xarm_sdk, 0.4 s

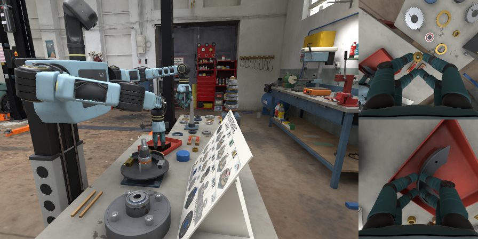R 341 148 880, 0 0 -100, -38 93 0, 0, tips 19 -7 130, 19 8 130, -19 8 130, -19 -7 130. L 433 449 1040, 0 0 -100, 81 58 0, 13, tips 19 14 131, 19 -15 131, -19 -5 130, -19 5 130. Base. Camera 584 -749 1258, -15 96 -25, 99 15 -1
right.set_servo_cartesian([340.6, 148.2, 879.7, -180.0, 0.2, -157.7])
right.set_gripper_position(0)
right.move_thumb(18.7, -7.0, 129.6)
right.move_index(18.6, 8.4, 130.4)
right.move_middle(-18.6, 8.5, 129.8)
right.move_ring(-18.6, -7.2, 129.9)
left.set_servo_cartesian([433.2, 449.2, 1039.7, -179.9, 0.2, 125.6])
left.set_gripper_position(99)
left.move_thumb(18.5, 14.0, 130.5)
left.move_index(18.6, -15.2, 130.7)
left.move_middle(-18.6, -5.2, 130.0)
left.move_ring(-18.6, 5.5, 130.3)
base.move(0.0, 0.0, 0.0)

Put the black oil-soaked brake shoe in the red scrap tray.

right.set_servo_cartesian([341.0, 148.6, 879.1, -179.9, 0.1, -157.7])
right.set_gripper_position(76)
right.move_thumb(18.8, -15.7, 130.0)
right.move_index(18.6, 16.8, 130.7)
right.move_middle(-18.6, 17.0, 130.3)
right.move_ring(-18.6, -15.8, 130.2)
left.set_servo_cartesian([433.3, 449.4, 1039.6, -179.9, 0.2, 125.6])
left.set_gripper_position(0)
left.move_thumb(18.5, 2.4, 126.1)
left.move_index(18.6, 3.9, 122.6)
left.move_middle(-18.6, 11.3, 120.4)
left.move_ring(-18.6, -12.0, 120.7)
